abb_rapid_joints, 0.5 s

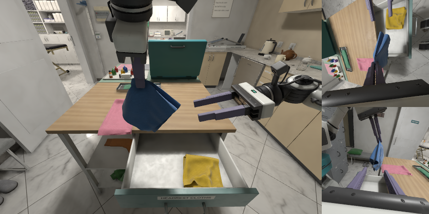R joints 89 66 -85 99 -23 57 -74, 468 -124 1039, 5 95 -30, 100 -5 1, 64. L joints 149 14 -114 90 -59 80 -24, 479 57 1128, 44 7 -90, -90 -1 -44, 4. Torso joints 271. Base. Head 0 34. Camera 159 0 1259, 83 0 -56, 0 -100 0
T_ROB_R: MoveAbsJ [88.9,66.1,-84.8,99.2,-23.5,57.5,-73.5], vmax, fine, tool0;
T_ROB_R: g_MoveTo 64.4;
T_ROB_L: MoveAbsJ [148.6,14.1,-114.4,90.1,-59.2,80.5,-23.9], vmax, fine, tool0;
T_ROB_L: g_MoveTo 3.7;
Set_torso [271.0];
Set_base [0.0,0.0,0.0];
Set_head [-0.1,34.1];

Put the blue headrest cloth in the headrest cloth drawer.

T_ROB_R: MoveAbsJ [111.1,63.7,-92.0,109.9,-43.9,53.5,-39.0], vmax, fine, tool0;
T_ROB_R: g_MoveTo 70.3;
T_ROB_L: MoveAbsJ [148.7,14.1,-114.3,89.9,-59.1,80.6,-24.0], vmax, fine, tool0;
T_ROB_L: g_MoveTo 0.5;
Set_torso [270.0];
Set_base [0.2,0.0,0.0];
Set_head [-0.1,34.2];
